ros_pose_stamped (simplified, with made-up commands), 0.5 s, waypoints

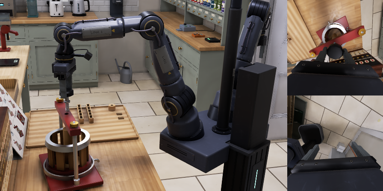R 182 -566 1166, 0 0 -100, 0 -100 0, 110. L 273 594 1204, -1 0 -100, -63 78 1, 53. Base. Camera -883 1291 1704, 68 -64 -36, -68 -73 3
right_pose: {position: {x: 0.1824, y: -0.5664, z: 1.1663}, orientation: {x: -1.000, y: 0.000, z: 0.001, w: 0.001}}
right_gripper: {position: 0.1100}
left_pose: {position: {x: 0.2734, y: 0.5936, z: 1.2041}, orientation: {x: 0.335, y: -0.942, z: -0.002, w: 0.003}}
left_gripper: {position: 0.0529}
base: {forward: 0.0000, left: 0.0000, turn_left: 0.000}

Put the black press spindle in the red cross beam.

right_pose: {position: {x: 0.1823, y: -0.5666, z: 1.1662}, orientation: {x: -1.000, y: 0.000, z: 0.001, w: 0.001}}
left_pose: {position: {x: 0.2766, y: 0.5955, z: 1.1923}, orientation: {x: 0.339, y: -0.941, z: -0.003, w: 0.000}}
left_gripper: {position: 0.0429}
